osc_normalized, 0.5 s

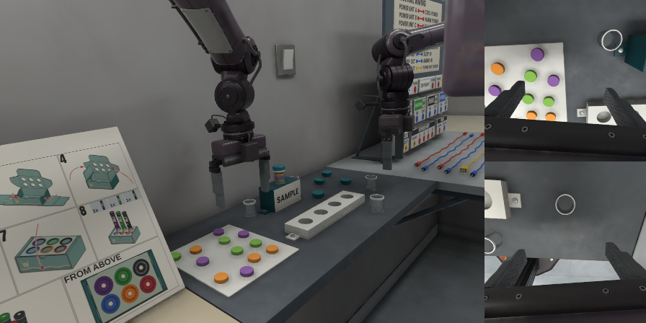R 336 -270 91, 0 0 -100, 15 -99 0, 110. L 493 131 90, 0 0 -100, -13 -99 0, 110. Base. Camera -10 601 324, 71 -67 -23, -70 -71 -9

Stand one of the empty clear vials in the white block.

[0.088, 0.006, 0.007, 0.000, 0.000, 0.000, -0.27, -0.004, 0.006, 0.007, 0.000, 0.000, 0.000, -1.00, 0.000, 0.000, 0.000]
